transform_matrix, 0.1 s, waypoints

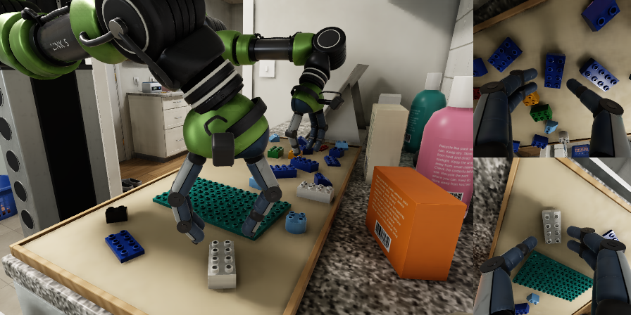R 638 -227 74, -4 -2 -100, -83 -56 4, 43, tips 0 -31 145, 12 30 146, -12 30 146. L 620 190 67, 1 4 -100, -39 -92 -5, 43, tips 0 30 145, 12 -30 147, -12 -30 147. Base. Camera 794 -476 251, -46 84 -30, 88 48 0
right matrix: 0.558 -0.829 -0.035 0.638 -0.830 -0.558 -0.023 -0.227 0.000 0.042 -0.999 0.074; gripper: 0.043; thumb: 0.000 -0.031 0.145; index: 0.012 0.030 0.146; middle: -0.012 0.030 0.146
left matrix: 0.921 -0.389 0.013 0.620 -0.389 -0.920 0.044 0.190 -0.005 -0.045 -0.999 0.067; gripper: 0.043; thumb: 0.000 0.030 0.145; index: 0.012 -0.030 0.147; middle: -0.012 -0.030 0.147
base: 0.000 0.000 0.000

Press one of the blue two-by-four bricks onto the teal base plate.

right matrix: 0.567 -0.823 -0.038 0.639 -0.824 -0.566 -0.024 -0.227 -0.001 0.045 -0.999 0.075; index: 0.012 0.029 0.146; middle: -0.012 0.029 0.146
left matrix: 0.926 -0.378 0.019 0.621 -0.378 -0.924 0.049 0.189 -0.001 -0.053 -0.999 0.040; gripper: 0.041; thumb: 0.000 0.029 0.145; index: 0.012 -0.027 0.147; middle: -0.012 -0.027 0.147
